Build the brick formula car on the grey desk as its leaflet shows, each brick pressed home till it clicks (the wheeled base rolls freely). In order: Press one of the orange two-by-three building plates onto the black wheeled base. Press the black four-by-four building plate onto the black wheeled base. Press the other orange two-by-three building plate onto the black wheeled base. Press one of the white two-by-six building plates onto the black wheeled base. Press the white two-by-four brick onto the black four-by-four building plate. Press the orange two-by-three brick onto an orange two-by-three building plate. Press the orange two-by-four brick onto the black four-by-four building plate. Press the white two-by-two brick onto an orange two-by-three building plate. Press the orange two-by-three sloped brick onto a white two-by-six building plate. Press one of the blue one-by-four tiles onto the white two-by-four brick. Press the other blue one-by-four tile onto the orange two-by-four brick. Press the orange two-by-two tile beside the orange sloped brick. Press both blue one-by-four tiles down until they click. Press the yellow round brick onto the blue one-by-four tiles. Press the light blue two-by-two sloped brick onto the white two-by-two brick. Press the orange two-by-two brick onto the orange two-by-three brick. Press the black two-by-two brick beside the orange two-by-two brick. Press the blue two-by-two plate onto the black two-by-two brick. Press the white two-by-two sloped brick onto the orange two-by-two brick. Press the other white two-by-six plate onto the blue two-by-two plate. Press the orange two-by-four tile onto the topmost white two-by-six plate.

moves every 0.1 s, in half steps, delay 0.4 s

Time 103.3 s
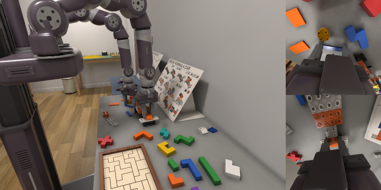C522 R506604430501600500595499531030e493479423 L477615485500600500586500448063e463490483

hold
hold
hold
R497500500500500500510
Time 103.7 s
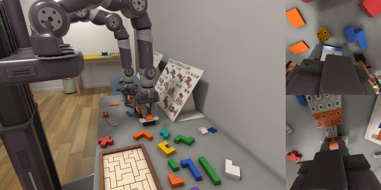C522 R506604430500600500595500532030e493479422 L478615485500600500586500448063e463490483

R497500500500500500508
hold
hold
hold
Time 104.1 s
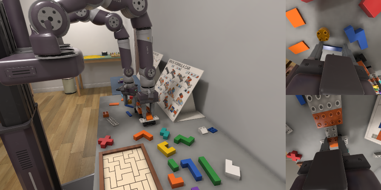C522 R506604430500600500595500531033e493479422 L478615485500600500586500448063e463490483

hold
R500478500 L497482500
R495458496500502500500 L499462498
R467456477500516500500 L502440493500504500500
